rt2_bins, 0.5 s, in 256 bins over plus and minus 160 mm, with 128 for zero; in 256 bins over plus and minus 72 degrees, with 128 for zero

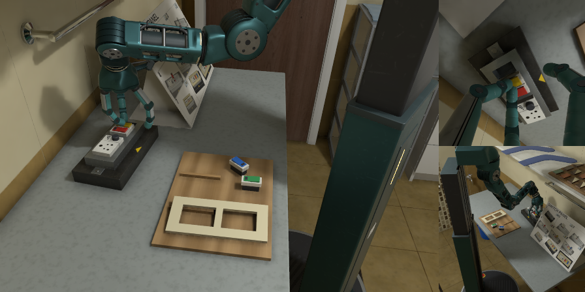R 405 302 89, 1 1 -100, -83 56 -1, 35, tips 0 -8 153, 54 31 152, -6 4 153. Base. Camera -264 747 572, 51 -63 -59, -77 -64 2

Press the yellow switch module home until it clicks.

0 126 127 146 130 126 125 193 128 129 126 128 128 128 128 128 126 128 128 128
